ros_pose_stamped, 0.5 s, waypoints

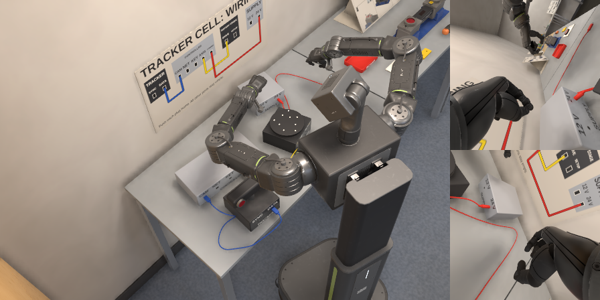R 634 -307 188, 15 -27 -95, 83 55 -3, 11, tips 14 23 91, 15 56 91, 5 37 62, -8 34 56, -18 33 50. L 663 -33 190, 54 -27 -80, -26 85 -46, 0, tips 8 -40 102, 18 -39 104, 5 -37 57, -9 -35 50, -18 -34 46. Base. Camera -614 643 1663, 57 -21 -79, -47 -88 -11
right_pose: {position: {x: 0.6340, y: -0.3072, z: 0.1884}, orientation: {x: 0.465, y: 0.871, z: -0.086, w: 0.132}}
right_gripper: {position: 0.0106}
right_thumb: {thumb_x: 0.0145, thumb_y: 0.0231, thumb_z: 0.0906}
right_index: {index_x: 0.0148, index_y: 0.0559, index_z: 0.0913}
right_middle: {middle_x: 0.0053, middle_y: 0.0366, middle_z: 0.0621}
right_ring: {ring_x: -0.0083, ring_y: 0.0338, ring_z: 0.0557}
right_little: {little_x: -0.0182, little_y: 0.0330, little_z: 0.0498}
left_pose: {position: {x: 0.6634, y: -0.0327, z: 0.1899}, orientation: {x: -0.191, y: 0.929, z: -0.195, w: 0.250}}
left_gripper: {position: 0.0000}
left_thumb: {thumb_x: 0.0082, thumb_y: -0.0398, thumb_z: 0.1021}
left_index: {index_x: 0.0178, index_y: -0.0387, index_z: 0.1038}
left_middle: {middle_x: 0.0054, middle_y: -0.0367, middle_z: 0.0570}
left_ring: {ring_x: -0.0085, ring_y: -0.0349, ring_z: 0.0503}
left_little: {little_x: -0.0178, little_y: -0.0338, little_z: 0.0457}
base: {forward: 0.0000, left: 0.0000, turn_left: 0.000}

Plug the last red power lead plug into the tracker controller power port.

right_pose: {position: {x: 0.6207, y: -0.3634, z: 0.1791}, orientation: {x: 0.639, y: 0.753, z: -0.126, w: 0.094}}
right_gripper: {position: 0.0105}
right_index: {index_x: 0.0148, index_y: 0.0560, index_z: 0.0914}
right_middle: {middle_x: 0.0053, middle_y: 0.0367, middle_z: 0.0615}
right_ring: {ring_x: -0.0083, ring_y: 0.0339, ring_z: 0.0558}
right_little: {little_x: -0.0176, little_y: 0.0327, little_z: 0.0499}
left_pose: {position: {x: 0.6635, y: -0.0326, z: 0.1898}, orientation: {x: -0.191, y: 0.929, z: -0.195, w: 0.250}}
left_thumb: {thumb_x: 0.0111, thumb_y: -0.0397, thumb_z: 0.1030}
left_index: {index_x: 0.0179, index_y: -0.0384, index_z: 0.1041}
left_middle: {middle_x: 0.0053, middle_y: -0.0367, middle_z: 0.0571}
left_ring: {ring_x: -0.0086, ring_y: -0.0352, ring_z: 0.0500}
left_little: {little_x: -0.0179, little_y: -0.0342, little_z: 0.0452}
base: {forward: 0.0001, left: 0.0000, turn_left: 0.000}
